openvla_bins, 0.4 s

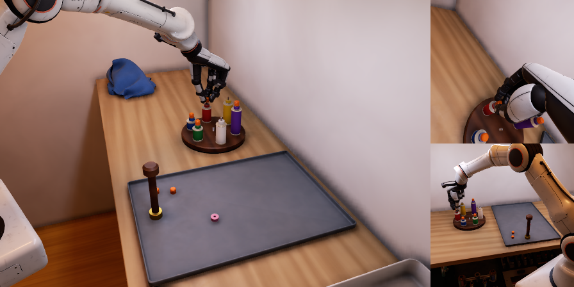R -31 -162 1176, -2 85 52, 72 -35 60, 4, tips 21 54 176, 34 80 178, 8 79 178, -14 60 80, -31 59 72. Base. Camera 603, 1 -85 -53

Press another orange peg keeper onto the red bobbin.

128 130 129 128 128 128 0 128 128 128 128 128 128 128 128 128 128 128 128 128 128 128 128 128 128
